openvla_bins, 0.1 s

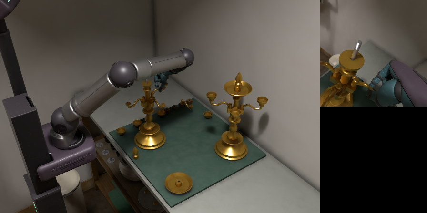R -6 -88 1753, -15 84 51, -66 -47 58, 0, tips 16 36 125, 17 56 127, 6 44 64, -10 42 57, -22 41 52. Base. Camera 1258, -3 -81 -59

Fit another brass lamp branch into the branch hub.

128 129 129 128 128 128 0 128 128 128 128 128 128 128 128 128 128 128 128 128 128 128 128 128 128
